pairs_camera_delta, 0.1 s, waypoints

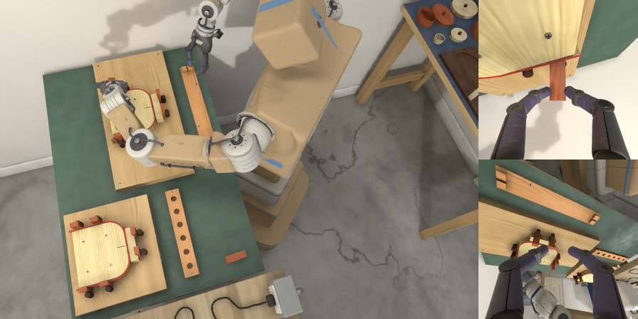R -160 -330 1303, -31 61 73, 62 71 -33, 31, tips 0 -24 146, 0 24 146. L -494 -298 1410, -36 -41 84, -93 10 -35, 19, tips 0 17 144, 0 -18 146. Base. Camera 1327, 6 -38 -92

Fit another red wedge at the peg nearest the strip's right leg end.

R: position x=+0 y=+0 z=+0 grip=-1 thumb thumb_x=+0 thumb_y=+0 thumb_z=+0 index index_x=+0 index_y=+0 index_z=+0 | L: position x=-3 y=+6 z=+0 rotation rx=+4.1 ry=+1.8 rz=-1.6 grip=-14 thumb thumb_x=+0 thumb_y=-22 thumb_z=-11 index index_x=+0 index_y=+35 index_z=-19 | base forward=+0 left=+0 turn_left=+0.0
